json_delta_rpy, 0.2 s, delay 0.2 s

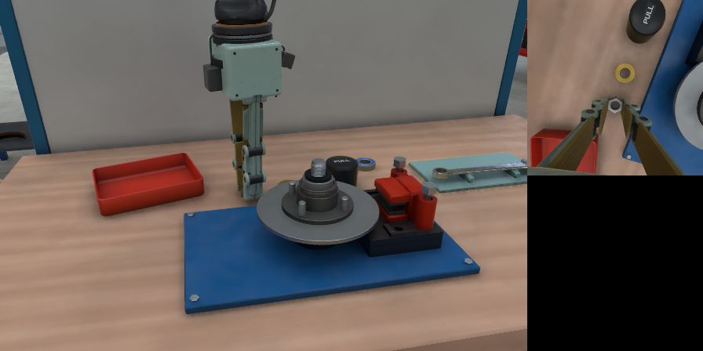R 817 -382 28, 0 0 -100, -98 -19 0, 28. Camera 144 -305 372, 89 -14 -44, -16 -99 -3

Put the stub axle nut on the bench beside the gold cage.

{"arm": {"grip": 0.26}}
